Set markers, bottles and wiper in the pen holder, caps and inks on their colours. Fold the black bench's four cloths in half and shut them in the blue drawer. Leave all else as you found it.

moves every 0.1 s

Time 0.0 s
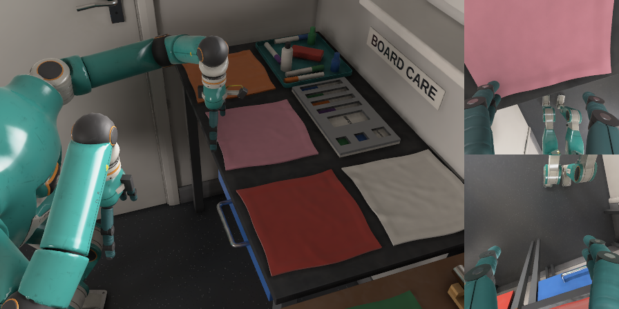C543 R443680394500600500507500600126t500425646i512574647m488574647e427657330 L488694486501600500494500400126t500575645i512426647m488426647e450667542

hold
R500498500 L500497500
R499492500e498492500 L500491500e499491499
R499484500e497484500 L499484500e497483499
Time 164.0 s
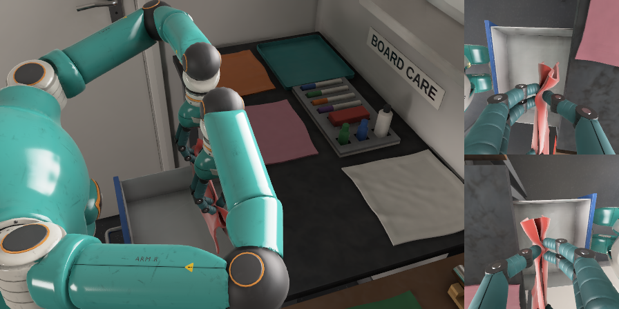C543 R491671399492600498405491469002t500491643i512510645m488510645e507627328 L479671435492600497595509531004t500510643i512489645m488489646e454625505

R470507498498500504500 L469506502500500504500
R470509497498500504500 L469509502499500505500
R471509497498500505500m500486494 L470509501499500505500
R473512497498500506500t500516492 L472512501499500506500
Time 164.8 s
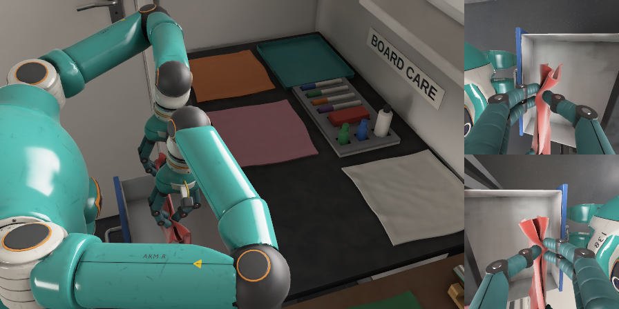C543 R469681398477597493408476470002t500491642i512510646m488510645e509634332 L457681434477597492592524530004t500509643i512489646m488489646e450631510

R489522495498500507500 L488522499498500507500
R491522495498500507500e500514496 L490522499499500506500
R493522495498500506500i500484493 L492522500499500506500
R495519496498500504500 L494520500499500504500
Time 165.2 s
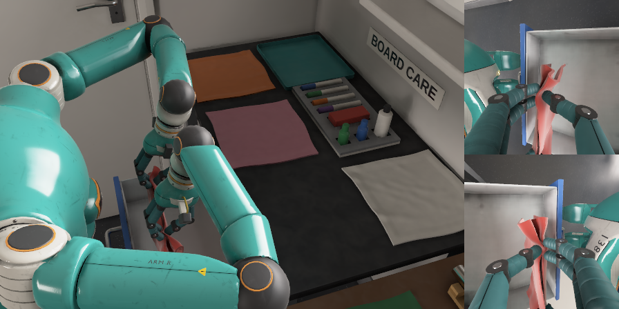C543 R465691396468594491410467471002t500492642i512511646m488511645e509641332 L453691433468594489589534529003t500509643i512489646m488488646e450639511

R496517497 L496517501
R497518498499500501500t500516492 L496517501500500502500
R498517498499500501500m500485493 L497517501
R500516498499500501500 L499516502500500501500
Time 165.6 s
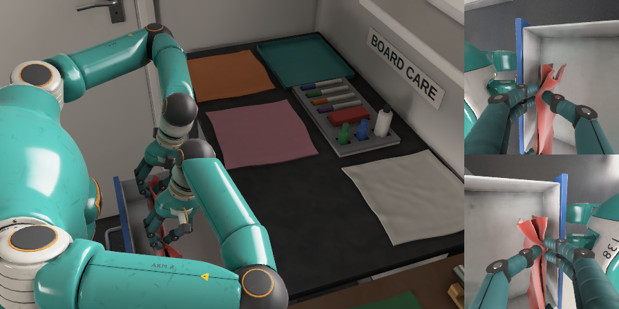C543 R464698396466593490411464472001t500492642i512511646m488511645e509646332 L452698433466593489589536529003t500509643i512489646m488488646e450644511

R500514498499499502500 L499514502500501501500
R499511498 L498511501
R500508498i500483492 L499508501500500501500
R500505498
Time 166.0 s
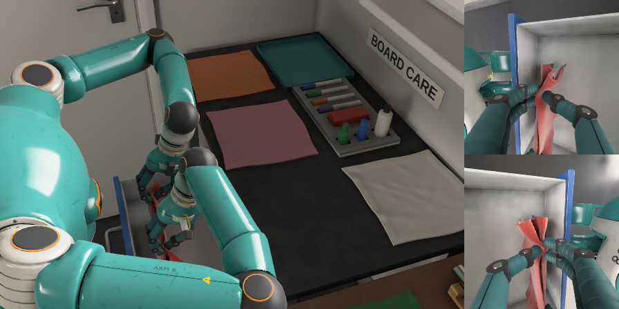C543 R464703396464593489412463471001t500492642i512511646m488511645e508649332 L453703433465593488588537528003t500509643i512489646m488488646e450647511

hold
L498501502
hold
hold
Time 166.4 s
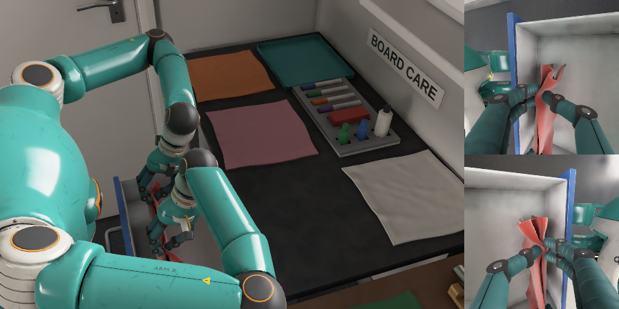C543 R464703396464593489412463471001t500492642i512511646m488511645e508650332 L452703433465593488588537529003t500509643i512489646m488488646e450647511

hold
hold
hold
hold
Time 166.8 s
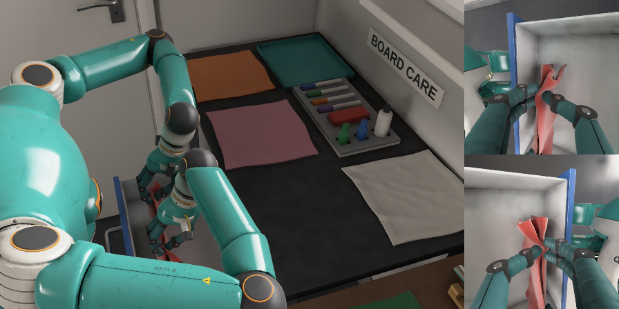C543 R464703396464593489412463471001t500492642i512511646m488511645e508650332 L452703433465593488588537529003t500509643i512489646m488488646e450647511

hold
hold
R496501496 L495501500
R492501495 L491501499
